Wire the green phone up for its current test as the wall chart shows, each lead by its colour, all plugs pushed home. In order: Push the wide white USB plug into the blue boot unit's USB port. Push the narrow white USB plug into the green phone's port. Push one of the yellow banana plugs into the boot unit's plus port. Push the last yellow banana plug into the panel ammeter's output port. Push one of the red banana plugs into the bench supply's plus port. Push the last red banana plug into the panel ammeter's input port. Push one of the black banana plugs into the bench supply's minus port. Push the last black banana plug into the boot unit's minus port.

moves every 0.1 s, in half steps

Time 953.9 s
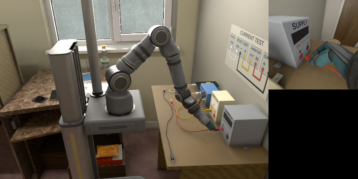C528 R591665455568573499500498400000t513531604i513549604m505537554e526562487

R512498499
hold
hold
hold
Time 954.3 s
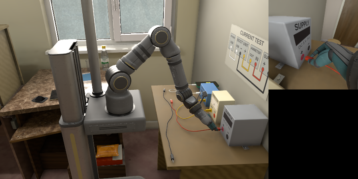C528 R592665455568573499500498400000t512531603i513549604m505537554e526562487

hold
hold
R502502500
hold
hold
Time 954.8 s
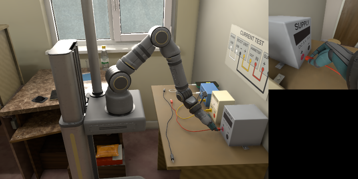C528 R592665455568573499500498400000t512531603i513549604m505537554e526563487

hold
R508500499
R512502499500500498500
R516502499
R518500501
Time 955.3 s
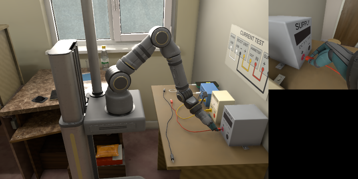C528 R593666454569573498500498400000t511531603i513549604m505537554e527563487

R520500501
R518500501
R520500501
R522502502
